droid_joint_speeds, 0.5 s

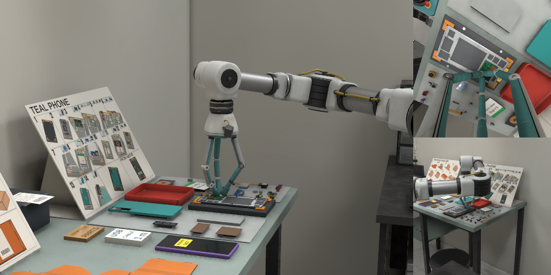R joints 104 44 -81 92 -89 100 -131, 597 -166 30, 0 0 -100, 100 -1 0, 4, tips 0 -7 199, 8 5 200, -8 5 200. Torso joints 186. Base. Camera 154 1343 476, 30 -94 -19, -95 -30 0

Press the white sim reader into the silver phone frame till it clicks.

[0.00, 0.00, 0.00, 0.00, 0.00, 0.00, 0.00, 0.93, 0.000, -0.019, 0.005, 0.015, 0.008, 0.006, -0.016, 0.009, 0.006, 0.001, 0.000, 0.000, 0.000]
